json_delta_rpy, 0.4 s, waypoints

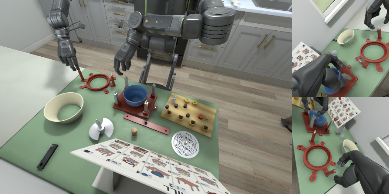R 420 -356 112, 0 0 -100, 79 61 0, 36, tips 15 21 125, 24 72 125, 6 72 125, -10 41 66, -22 39 60. L 395 -74 145, 0 0 -100, -94 33 0, 36, tips 15 -21 124, 23 -72 125, 6 -72 125, -10 -40 66, -21 -39 60. Base. Camera 866 191 562, -62 -19 -76, -32 95 3

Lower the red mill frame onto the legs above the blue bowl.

{"right": {"position": {"x": 0.0, "y": -0.2, "z": 0.2}, "thumb": {"thumb_x": 0.1, "thumb_y": -0.6, "thumb_z": 0.1}, "index": {"index_x": 0.0, "index_y": -0.9, "index_z": -0.5}, "middle": {"middle_x": 0.0, "middle_y": -0.3, "middle_z": 0.0}, "ring": {"ring_x": 0.0, "ring_y": 0.1, "ring_z": -0.4}, "little": {"little_x": 0.0, "little_y": 0.6, "little_z": 0.3}}, "left": {"position": {"x": -3.8, "y": -81.0, "z": -22.8}, "rotation": {"roll": -0.1, "pitch": -0.2, "yaw": -3.3}, "thumb": {"thumb_x": 0.1, "thumb_y": 0.1, "thumb_z": -0.1}, "index": {"index_x": 0.1, "index_y": -0.3, "index_z": 0.6}, "middle": {"middle_x": -0.1, "middle_y": -0.3, "middle_z": -0.3}, "ring": {"ring_x": 0.4, "ring_y": 0.0, "ring_z": 0.0}, "little": {"little_x": 0.3, "little_y": 0.1, "little_z": 0.2}}, "base": {"forward": 0.1, "left": 0.0, "turn_left": 0.0}}
